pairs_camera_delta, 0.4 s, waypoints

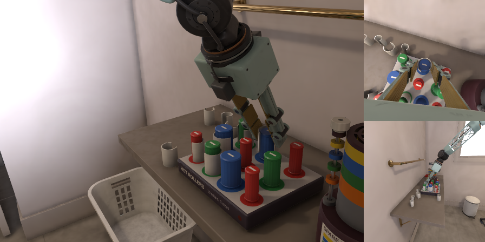R 188 24 723, 44 63 64, 65 27 -71, 47. Camera 439, -7 -91 -41

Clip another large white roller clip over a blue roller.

position x=+1 y=+29 z=+13 rotation rx=-0.2 ry=-0.1 rz=+0.4 grip=-10
